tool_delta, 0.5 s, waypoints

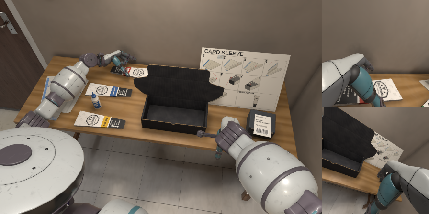R 223 876 471, 0 100 0, 39 0 92, 83, tips 21 -14 152, 22 125 154, 9 54 93. L -210 1029 1060, 79 59 -18, -22 -1 -97, 83, tips 21 14 152, 22 -125 154, 8 -54 93. Base. Camera 1082, -2 81 59, 100 3 0

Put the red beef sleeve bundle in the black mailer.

R500500500500500500500t500500500i500504498m500500499 L491503510501500500492t500494501i499507500m500500500 B500500500
